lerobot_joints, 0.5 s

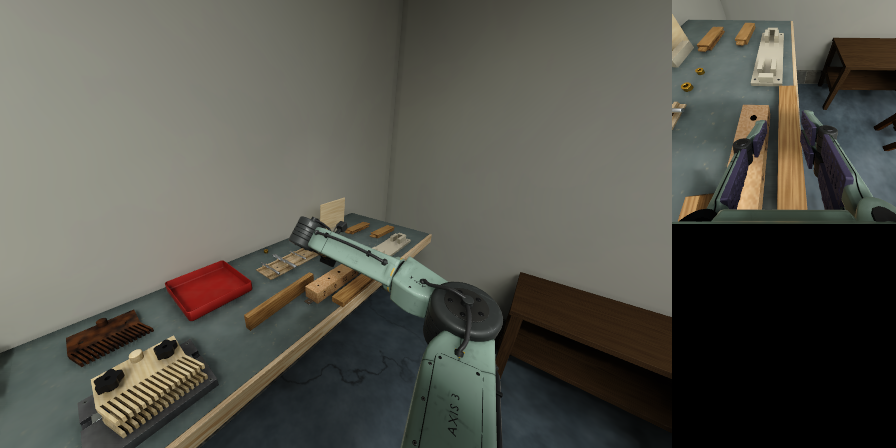R joints 32 102 -85 88 51 -95 -92, 919 11 976, 62 -45 -64, -59 -81 0, 43. Torso joints 602. Base. Camera 249 7 1370, 93 8 -37, 8 -100 0
{"j1.pos": 32.3, "j2.pos": 101.6, "j3.pos": -85.3, "j4.pos": 88.1, "j5.pos": 51.3, "j6.pos": -95.5, "j7.pos": -92.1, "grip.pos": 36, "t1.pos": 602.4, "forward.pos": 0.0, "left.pos": 0.0, "turn_left.pos": 0.0}

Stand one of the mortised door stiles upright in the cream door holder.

{"j1.pos": 34.6, "j2.pos": 99.0, "j3.pos": -83.3, "j4.pos": 90.4, "j5.pos": 55.7, "j6.pos": -96.3, "j7.pos": -93.0, "grip.pos": 45, "t1.pos": 602.4, "forward.pos": 0.0, "left.pos": 0.0, "turn_left.pos": 0.0}
